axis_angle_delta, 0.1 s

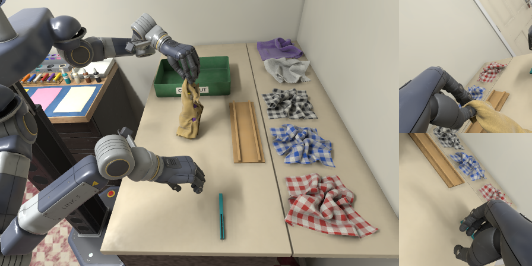R 512 -263 87, 8 4 -100, 91 42 8, 24, tips 15 27 125, 21 66 126, 4 66 126, -12 67 122, -28 69 109. L 517 53 212, 40 -30 -87, -68 53 -50, 0, tips 16 -36 125, 22 -51 126, 8 -50 125, -13 -47 122, -27 -49 109. Base. Camera 602 -637 641, -7 71 -70, 100 4 -7

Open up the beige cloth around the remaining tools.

right position: -0.1 -0.3 -0.1; gripper: 2.4; thumb: 0.1 0.0 0.0; index: 0.0 0.0 0.0; middle: 0.0 0.0 0.0; ring: 0.0 0.0 0.0; little: 0.0 0.0 0.0
left position: -0.1 -0.2 0.2; thumb: 0.4 -3.9 -2.2; index: -0.4 2.4 -1.2; middle: -0.2 1.1 -0.6; ring: 0.0 0.0 0.0; little: 0.0 0.0 0.0
base: 0.0 0.0 0.0
